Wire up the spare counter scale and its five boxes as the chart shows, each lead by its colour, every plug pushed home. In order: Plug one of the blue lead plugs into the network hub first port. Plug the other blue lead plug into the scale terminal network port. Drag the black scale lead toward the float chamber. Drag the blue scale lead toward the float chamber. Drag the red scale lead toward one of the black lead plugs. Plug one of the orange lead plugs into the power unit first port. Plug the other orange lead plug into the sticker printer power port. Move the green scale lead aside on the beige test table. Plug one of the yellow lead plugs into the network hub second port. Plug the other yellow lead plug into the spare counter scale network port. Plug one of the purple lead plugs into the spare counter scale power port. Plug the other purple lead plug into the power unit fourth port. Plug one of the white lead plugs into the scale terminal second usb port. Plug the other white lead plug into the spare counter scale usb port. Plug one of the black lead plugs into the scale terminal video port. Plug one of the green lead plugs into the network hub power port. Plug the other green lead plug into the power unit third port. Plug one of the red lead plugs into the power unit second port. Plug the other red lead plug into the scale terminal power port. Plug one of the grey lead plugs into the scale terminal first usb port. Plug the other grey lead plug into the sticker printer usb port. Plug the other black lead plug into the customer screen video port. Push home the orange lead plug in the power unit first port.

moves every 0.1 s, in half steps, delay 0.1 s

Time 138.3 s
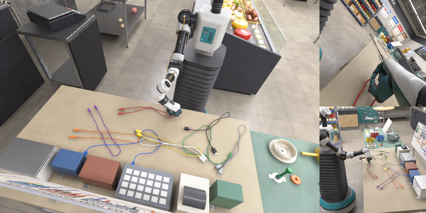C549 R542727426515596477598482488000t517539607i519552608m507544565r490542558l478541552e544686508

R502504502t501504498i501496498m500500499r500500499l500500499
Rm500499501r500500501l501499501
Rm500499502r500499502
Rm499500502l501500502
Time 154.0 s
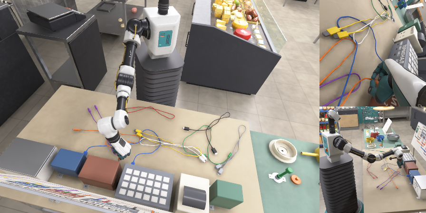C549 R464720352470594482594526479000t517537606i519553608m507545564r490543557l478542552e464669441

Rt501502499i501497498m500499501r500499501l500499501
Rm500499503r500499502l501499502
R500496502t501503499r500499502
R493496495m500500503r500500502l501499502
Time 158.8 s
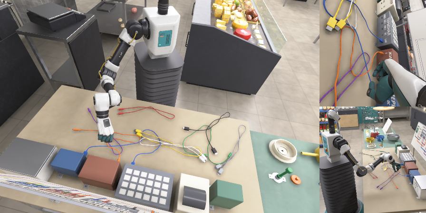C549 R437713374460590482561512422006t518532606i518563608m506543574r490541566l479539559e427684476

R436498521495536493500
R441498514495536493500
R448498509495536493500
R458500500495536495500
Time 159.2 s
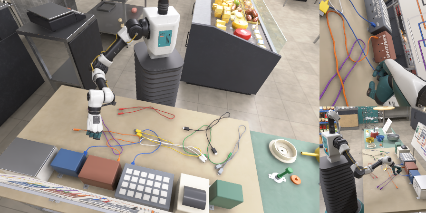C549 R422713379461592490537505407006t518532606i518563608m506543574r490541566l479539559e413675483

R465500491495536495500
R478500487495532495500
R488496486496524497500
R495496491498514500500
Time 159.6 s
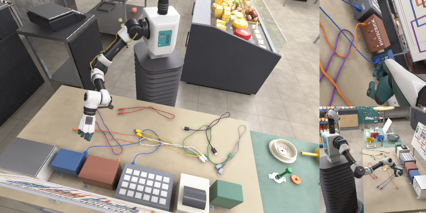C549 R415714377463593495514501401006t518532606i518563608m506543574r490541566l479539559e416677481

hold
hold
hold
B500500495
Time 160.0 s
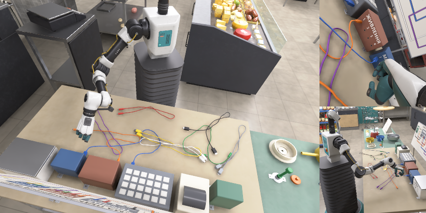C549 R415714376463593497510500400006t518532606i518563608m506543574r490541566l479539559e418678480

B501500481
B502500463
B503500450
B502499448
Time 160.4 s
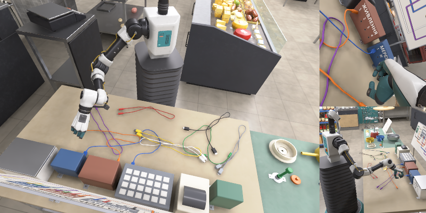C549 R404714383463593499503500400006t518532606i518563608m506543574r490541566l479539559e415678485

B502499457
B501500474
hold
hold
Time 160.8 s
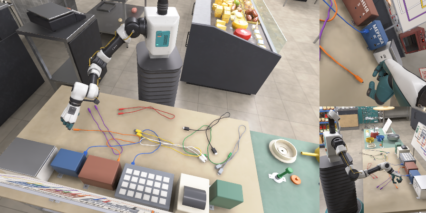C549 R389714395463593503492500400006t518532606i518563608m506543574r490541566l479539559e410678497

hold
hold
hold
hold
R504498503499498494500
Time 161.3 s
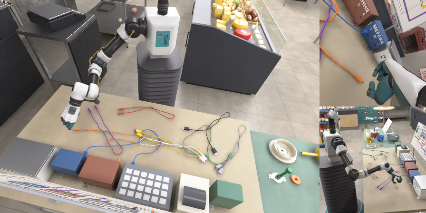C549 R390714395463593503493500400006t518532606i518563608m506543574r490541566l479539559e411678497

R506502501500496486500
R508510501499496480500
R512518502499496478500
R516528502499496478500
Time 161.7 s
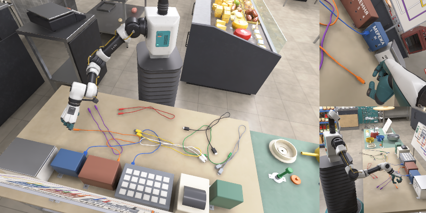C549 R391715394471596502495500400006t518532606i518563608m506543574r490541566l479539559e408676498

R518532503499496478500
R518540503499496482500
R516544500498496488500
R512540500
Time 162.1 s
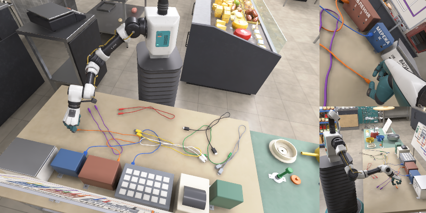C549 R395724395487599501498500400006t518532606i518563608m506543574r490541566l479539559e409677499

R508528501
R504512503
R502502502
hold
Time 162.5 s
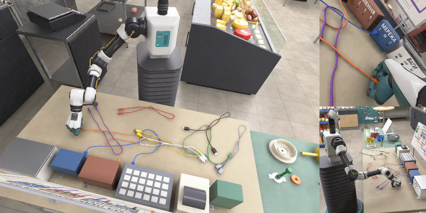C549 R396729394488599500499500400006t518532606i518563607m506543574r490541566l479539559e411679498

Ri500499501
Rt500504500i500496501
hold
Rt500504500i501496500
Ri501495500
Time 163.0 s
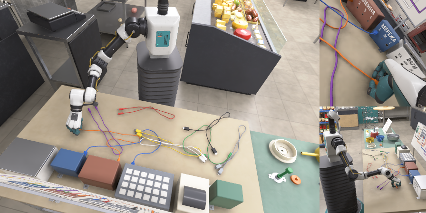C549 R396729394488599500499499400001t518535606i518560607m506543574r490541566l479539559e411679498

hold
Rt500501500i500496501
Rt500497500i500496501
Rt500499499i500499499
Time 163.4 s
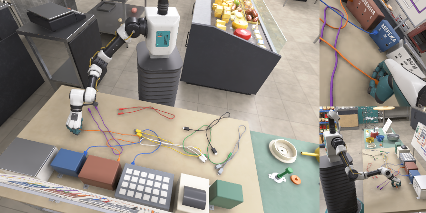C549 R396729394488599499499499400000t518536606i519555608m506543574r490541566l479539559e411679498

Rt500503498i500498498m500500497r500500498l500500498
Rt501505498i501497498r500500497
R502496502m500500497l501500497
R502488502t500504498m500500497r500500497
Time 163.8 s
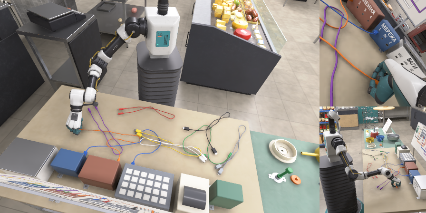C549 R396729394488599500499500400000t518537605i519554606m506544572r490541564l479539558e411679498

R502478502i500496499m500500497r500500497l501501498
R502462500t500503499i500498499m500500497l500500498
R502454500t500501500i499499500m500500497r500500497l500500498
R502452502t500502500i500499500r500501498l500501498
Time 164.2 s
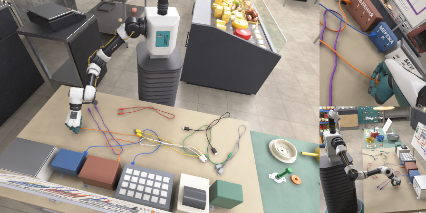C549 R396725394488599500498500400000t517537605i519554607m506544568r490540561l479539555e409677499

R502458502l500501499
R502474502i500498499l500501500
hold
R502496500m500500501r499500501l500500501
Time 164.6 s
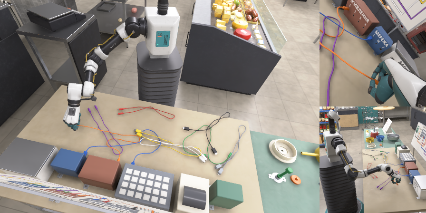C549 R396718395488599500499500400000t517537606i519554608m506544566r490541559l479541554e405672499

hold
R502494500
R504486501502494500500
R508474497504488503500
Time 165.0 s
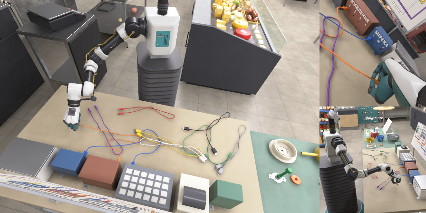C549 R396718394488599500500500400000t517537606i519554608m506544567r490541560l478541554e405672499

R513454492506484503500
R518440488506484503500
R516442490507484505500
R513456494505484505500
